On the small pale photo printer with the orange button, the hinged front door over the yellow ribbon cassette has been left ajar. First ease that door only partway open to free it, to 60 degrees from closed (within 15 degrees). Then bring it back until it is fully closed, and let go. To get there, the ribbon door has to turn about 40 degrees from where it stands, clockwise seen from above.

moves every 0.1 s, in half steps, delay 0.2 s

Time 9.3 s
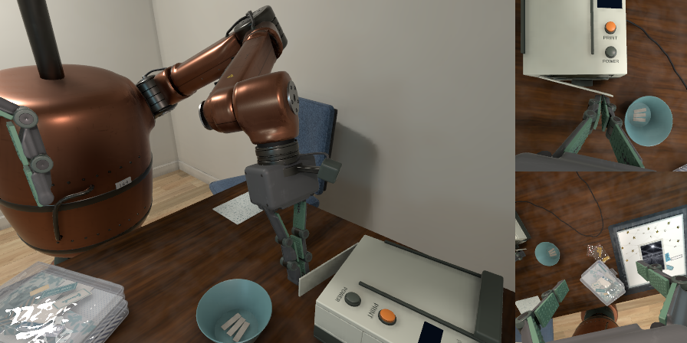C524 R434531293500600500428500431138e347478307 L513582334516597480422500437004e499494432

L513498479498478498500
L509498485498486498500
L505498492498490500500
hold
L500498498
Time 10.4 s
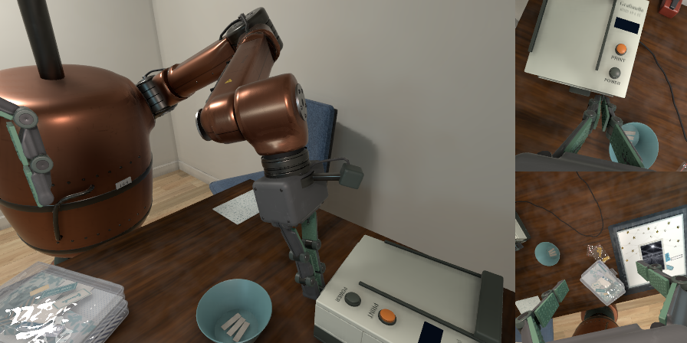C524 R434530293500600500428500431138e347478307 L516582328520597484437500422010e497496425

hold
hold
hold
hold
L498492504
L492478507e495482508
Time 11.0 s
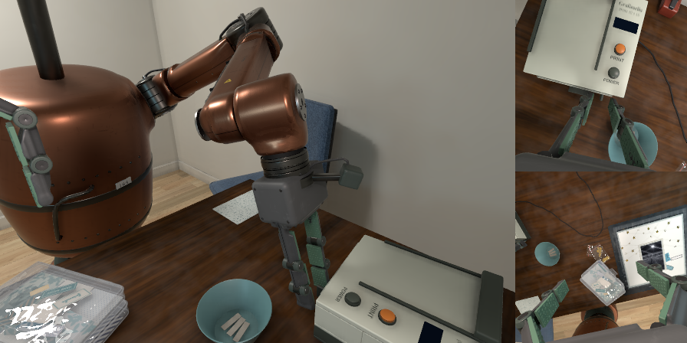C524 R434530293500600500428500431138e347478307 L516582328520597484437500422036e497496425

L483454515e493468519
L470426524e490452533
L458406535e491446543
L449396544e489442551
L451412543500500500500e487446545
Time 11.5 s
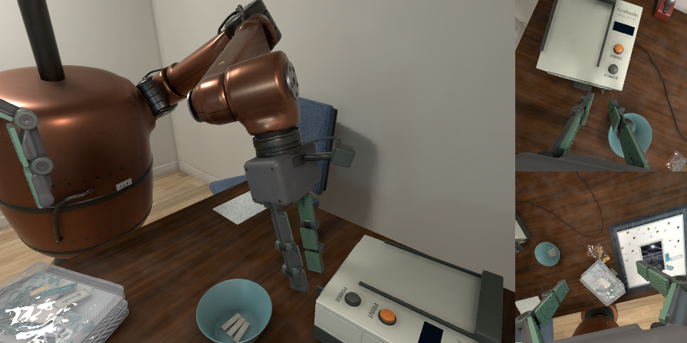C524 R434530293500600500428500431138e347479307 L512571332520597483437500422036e496489431

L460434535e489458537
L473458522
L485480513
hold
hold
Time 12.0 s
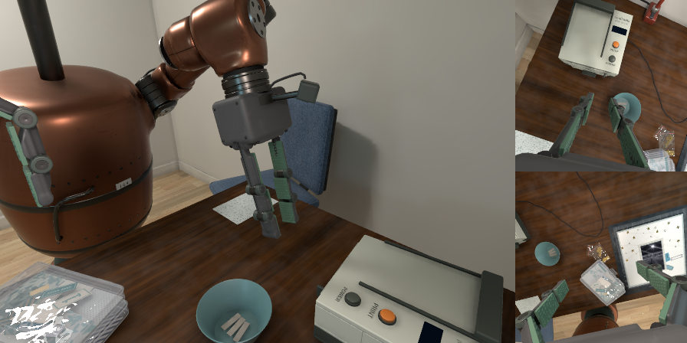C524 R434530293500600500428500431138e347479307 L504557338520596483437500422036e494480438

hold
L498498500
hold
hold
hold
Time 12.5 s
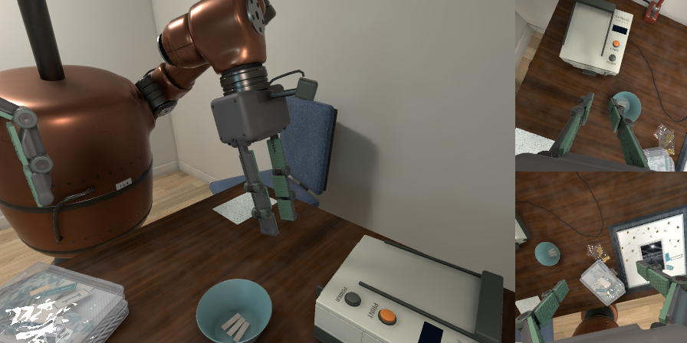C524 R434530293500600500428500431138e347479307 L504557339520597483437500422036e494480438

hold
hold
hold
